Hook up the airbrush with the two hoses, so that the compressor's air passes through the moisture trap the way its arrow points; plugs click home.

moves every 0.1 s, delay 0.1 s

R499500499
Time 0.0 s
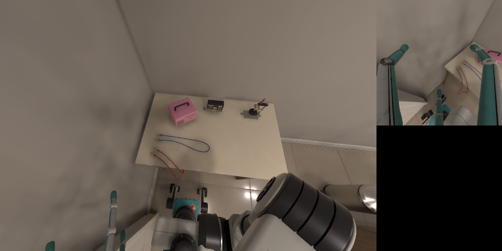C564 R439611224448557563585538536175t500404700i583548700m417548700e545565239

R498498498
R498494497e502495498
R498487496501500500500e503488495
R498481495e508479488
R498476491502500499500e509473481
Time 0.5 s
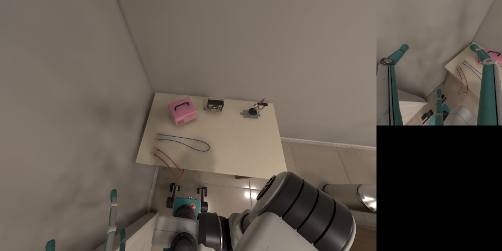C564 R440611227447557563585538536175t500404700i583548700m417548700e546564240

R498470485503500499500e506470475
R497469481504500499500e501470474
R496469480505500500500e499470475
R496472482505500500500e499471478
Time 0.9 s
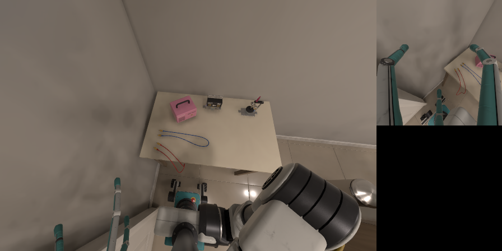C564 R440610234448555566585536538175t500404700i583548700m417548700e549563243

R497475484504500500500e499472480
R497476485503500499500e499472481
R497475485503500499500e499472481
R497475486503500499500e499472482
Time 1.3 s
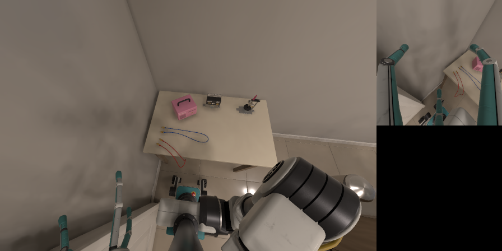C564 R441611239448552568585534539175t500404700i583548700m417548700e549562246

R497474486503500500500e499472483
R497474487503500500500e499472484
R497474487503500500500e499472484
R497473487503500499500e499472484
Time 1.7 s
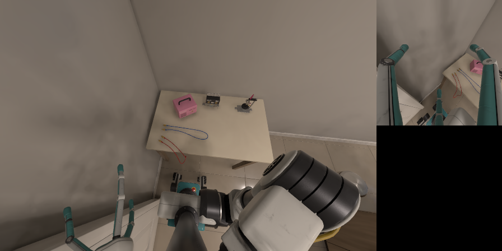C564 R441611244448549570586532541175t500404700i583548700m417548700e549561249

R497474488503500499500e499473485
R497474490e500474487
R498475491502500500500e500474488
R498475492502500500500e500474489
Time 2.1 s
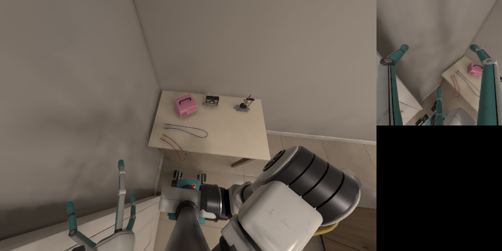C564 R442610247449547572586530542175t500404700i583548700m417548700e550561251

R498476492502500500500e500474490
R498478493e500474491
R498482495501500500500e499474493
R498487497e500482495
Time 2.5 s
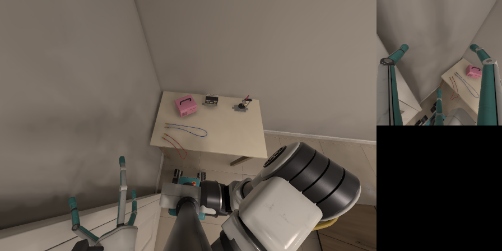C564 R442611250449546573586529542175t500404700i583548700m417548700e550560253

hold
hold
hold
R499498500
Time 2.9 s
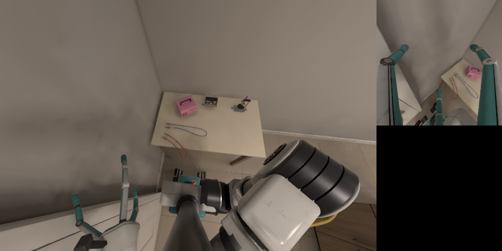C564 R442612251449545573586529542175t500404700i583548700m417548700e550561254

R499491497502499502500
R500475492505496507500
R503452484509492514500e524500501
R510428474513488521500e535501502
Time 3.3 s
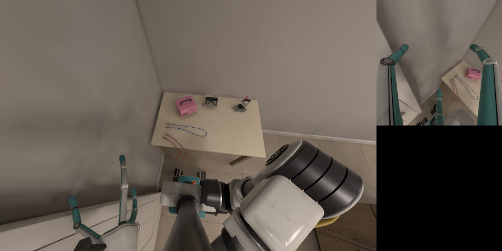C564 R442606249444540573583532546175t500404700i583548700m417548700e554561253

R521406463518485528500e545504502
R537390449522482534500t500494498e555507500
R556382433526480538500t500488496e561511499
R577384426529481541500t500498499e565515498
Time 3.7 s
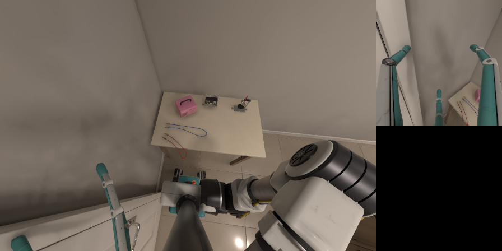C564 R450570235424501565558545568175t500404700i583548700m417548700e572563254

R596392427528484544500e564520497
R605402442521488547500e559522496
R606414459512490548500
R599429474506491545500
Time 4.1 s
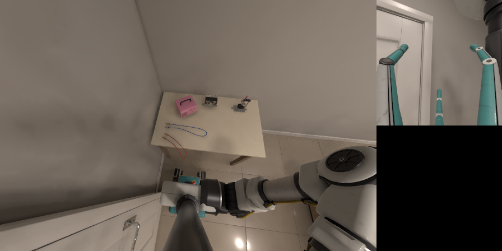C564 R484528211430443543519543588175t500403699i583548700m417548700e592570253

R585448481504492539500
R566466486503494529500
R541481490503496519500
R519490495
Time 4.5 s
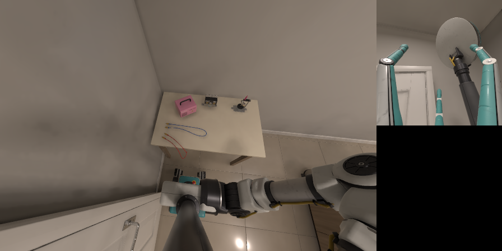C564 R516508203458416534492541591175t500403699i583548700m417548700e601575251

hold
R498498500500500501500
hold
hold
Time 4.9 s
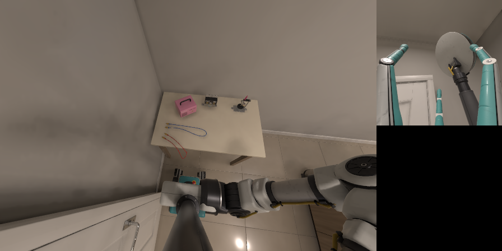C564 R519507203462414533489540591175t500403699i583548700m417548700e601576251

hold
hold
hold
R497499500
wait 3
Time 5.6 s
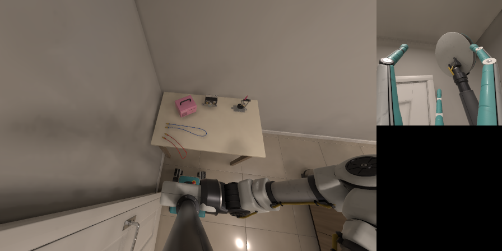C564 R519507203462414533489540591175t500403699i583548700m417548700e601576251

R499499501499499500500
R499499504497496501500
R500498508494494502500
R500498512492491503500
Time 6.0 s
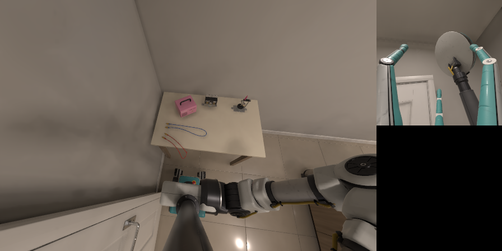C564 R519507204461414535485543589175t500403699i583548700m417548700e601576252

R501498516490488504500e504504509
R502498520487485505500e505505511
R503498523485482507500e504506513
R504499526482480508500e503506516
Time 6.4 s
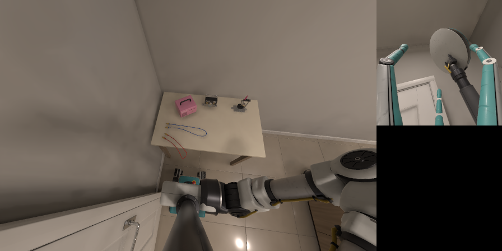C564 R521506211460418540467554577175t500403699i583548700m417548700e601577256

R503499530480478509500e502506518
R504500532477477511500e502507519
R505501535475475513500e502508521
R506503537473474514500e502509523
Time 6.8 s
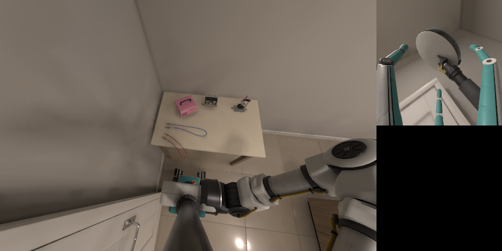C564 R523507223457425550440565547175t500403699i583548700m417548700e601578263

R506504540471472516500e502510525
R507506541469472518500e502512525
R507508542467472520500e502513526
R507510542466472521500e502514527
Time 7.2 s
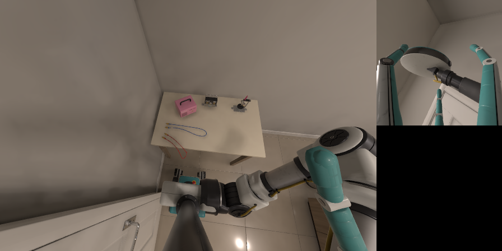C564 R525510239452436560419558497175t500403699i583548700m417548700e601582272

R507512543465472523500e502516528
R504514545464474523500e502517528
R479517554467482515500e498513524
R442523566473491502500e492507520
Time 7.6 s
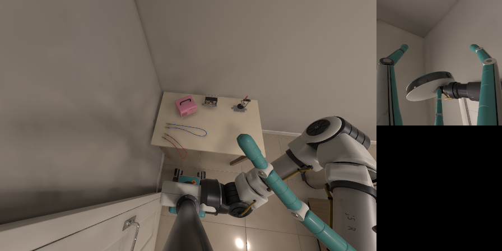C564 R525516256446451569416524451175t500403699i583548700m417548700e599587282

R413533576478497491500e488503517
R400547577480499485500e486500513
R401560573479498484500e487499510
R408572568478497484500e488499508
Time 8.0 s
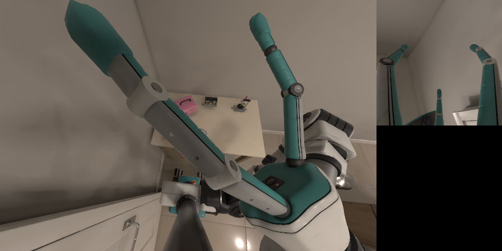C564 R492534284440480577420521443175t500403699i583548700m417548700e594586287

R419581565476498485500e489499507
R431588564475499486500e490500507
R443592561475500488500e490500507
R454594556475501490500e491501508
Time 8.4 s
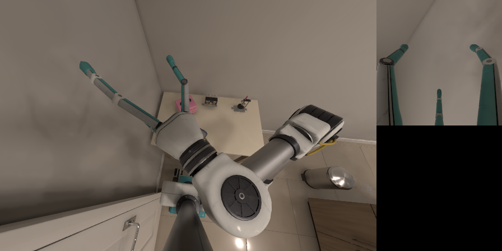C564 R466567308438514577424515436175t500403699i583548700m417548700e589585290

R464595551475503491500e491500507
R474594547475504492500e492500506
R483591542476505493500e493500505
R491586537478506494500e493501505
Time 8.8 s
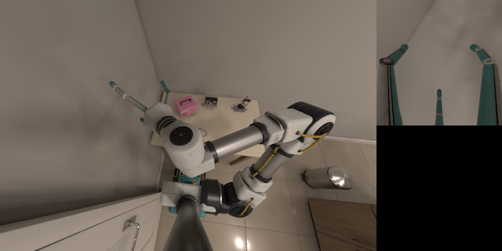C564 R456603325444543571422503437175t500403699i583548700m417548700e585585292

R497580531479507495500e494501505
R502573527481508496500e494501504
R505566522483508497500e495501504
R507558518485507497500e496501503
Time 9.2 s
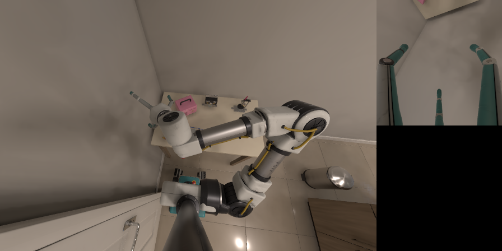C564 R457632336454562563416493445175t500403699i583548700m417548700e582585294

R508550514487507497500e497501503
R508541511489506498500e497501502
R507533509491506499500e498501502
R506525506493504499500e500501501
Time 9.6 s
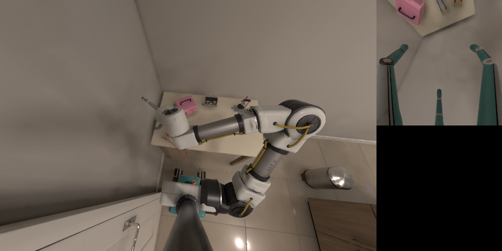C564 R461649340460572557412488454175t500403699i583548700m417548700e580585295

R504517504496503499500e500501501
R501509501
hold
hold
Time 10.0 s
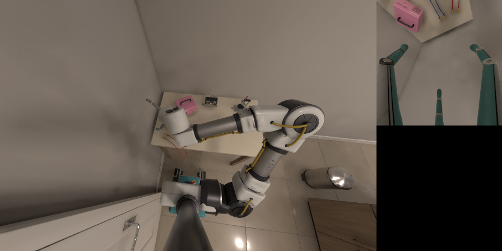C564 R462654341462574555411487457175t500403699i583548700m417548700e580585295

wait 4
R499499498
hold
hold
hold
R497510507499500500500t500503500i498499500m502499500
R495523516499500499500t500509500i493496500m507496500
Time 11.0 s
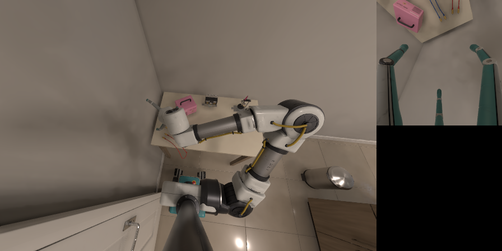C564 R462655342462574555411487457175t500404699i583548700m417548700e580586296

R493540528497500498500t500513500i490494500m510494500
R491552535495500497500t500513500i490494500m510494500e484524531
R490558537492500496500t500512500i490495500m510495500e480527533
R491561536490500494500t500512500i490495500m510495500e477529533
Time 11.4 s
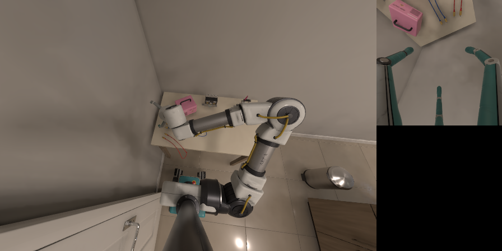C564 R460672353465579550410487457147t500421699i570540700m430540700e573593306

R491561534488500493500t500512500i491495500m510495500e474532532
R492562532487501492500t500513500i491494500m509494500e470534531
R492563530486501491500t500513500i491494500m509494500e467536530
R492563527485500490500t500512500i490494500m509494500e465540529
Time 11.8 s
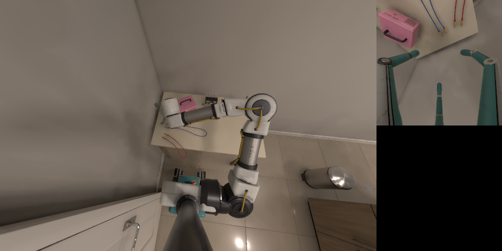C564 R458696364473589536409489460117t500438699i557533700m443533700e563605317

R492564525485500490500t500512500i490494500m510494500e463544527
R493565524485500490500t500512500i490494500m510494500e461549525
R494567522485501491500t500512500i490494500m510494500e460553522
R494567519486501491500t500512500i490494500m510494500e459556518
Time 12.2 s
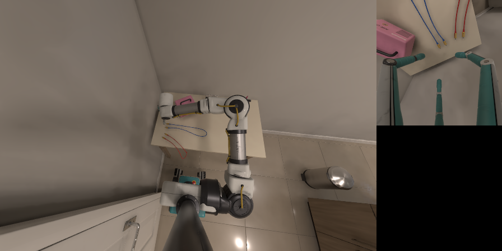C564 R456720372485597518408493462087t500454699i545526700m455526700e549623326

R494569516488501492500t500512500i490494500m510494500e459556513
R495569514490500493500t500512500i489494500m511494500
R496570512492500494500t500512500i489494500m511494500
R497569510494500496500t500512500i489494500m511494500e467557501
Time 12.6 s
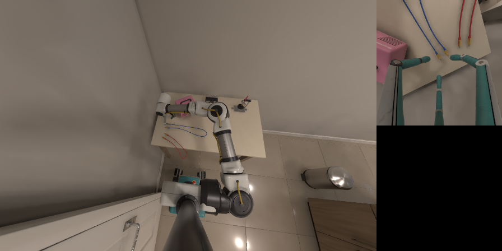C564 R456746377494600503407496463056t500470699i531518700m468518700e535644330

R497555507t500505500i489494500m511494500e476545499
R498537504500500499500t500505500i490494500m510494500e488532498
R499518501t500506499i494496498m506497498e495521500
Rt500520494i479488492m521488492
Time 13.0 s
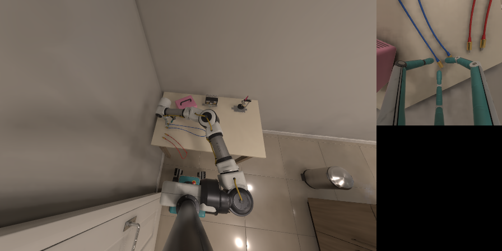C564 R455762379497600500407497463031t500479699i519511699m481511699e529657329

Rt500502499i496498499m504498499
Rt500509498i485492496m515491496
Rt500490504i510506505m490506505
R500499499
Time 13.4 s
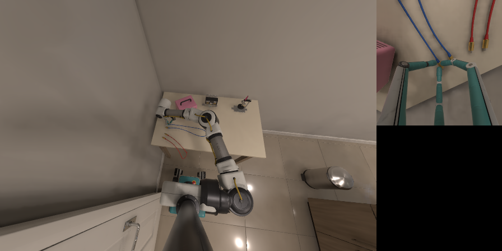C564 R455763379497600500407497463005t500489697i507504696m493504696e529657329

hold
hold
Rt500499500m499500500
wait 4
R501499499
hold
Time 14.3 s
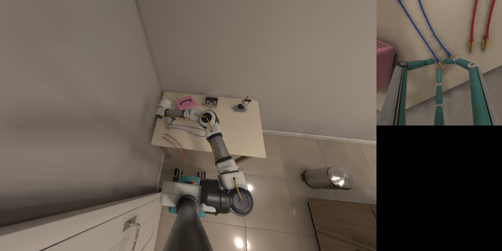C564 R455763379496600500407497463028t500480700i517510700m482510700e529657329

hold
hold
hold
R500500500
R500502501
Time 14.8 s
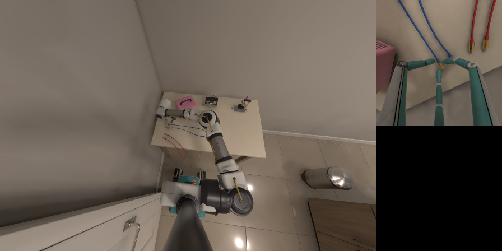C564 R456763379496600500407497463028t500480700i517510700m482510700e530657329

R501504502
R501504503
R501504503
R500505503
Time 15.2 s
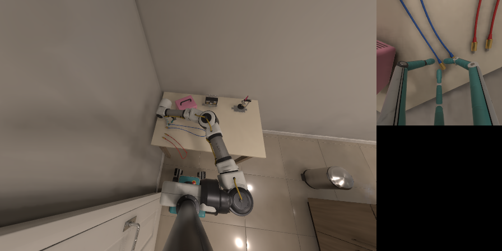C564 R456764380496600500407497463028t500480700i517510700m482510700e529659329

R500505502
R500506500
R500505499
R500506499
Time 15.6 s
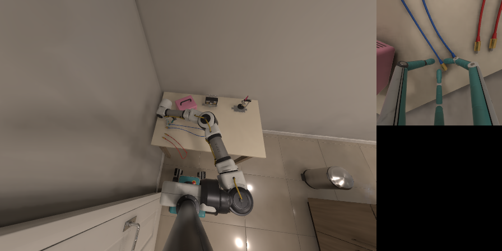C564 R456767381496600500407497463028t500480700i517510700m482510700e528661329

R500506499
R500506499
R499505499e499512499
R500499499e499502500
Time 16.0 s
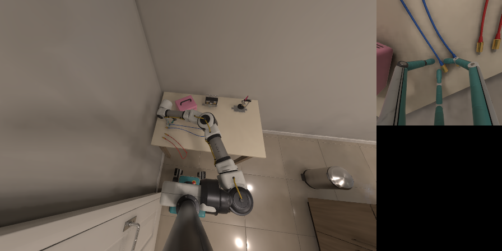C564 R456769381497600501407497463028t500480699i518510700m482510700e528663329

hold
hold
R499499498i500500499
hold
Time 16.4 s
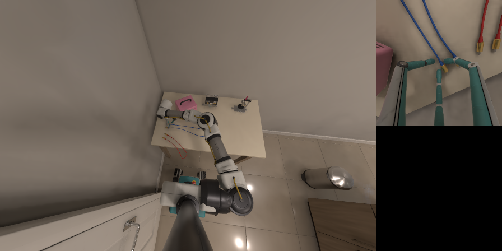C564 R456768381497600500407497463028t500480699i517510700m482510700e528662329

hold
R499501499500501500500t500501500i499499500m502499499
R499502499t500505500i497498501m505497500
R499502498
Rt500505500i496498500m504498500
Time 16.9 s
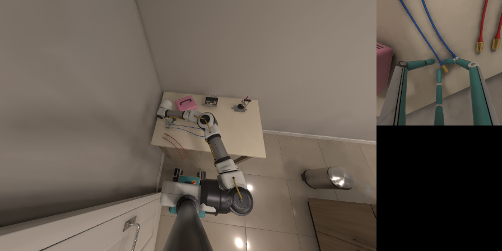C564 R456768381497600501407497464022t500482699i516509700m485508700e528662329

R499502497t500505500i495497500m505497500
Rm505497500
Rt500504500i499500500m501500500
R499502498t500504500i500501500
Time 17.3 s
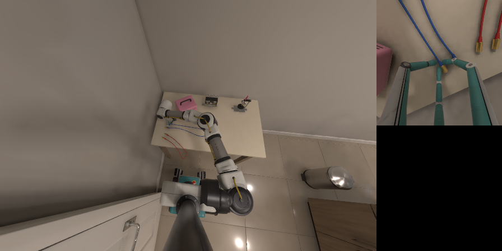C564 R456768381496600500407497464013t500488699i513507700m489505700e528662329

Rt500504500
Rt500504500
R499502498t500504500
R499503498t500504499i494496498m508496498
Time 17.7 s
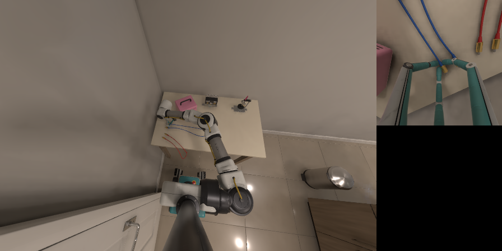C564 R456768381497600501407497464011t500493699i513508699m488506700e528662329

Rt500512495i482489493m519490492
Rt500520491i471483486m529484486
Rt500522490i469482485m529486485
R499502499m526487486
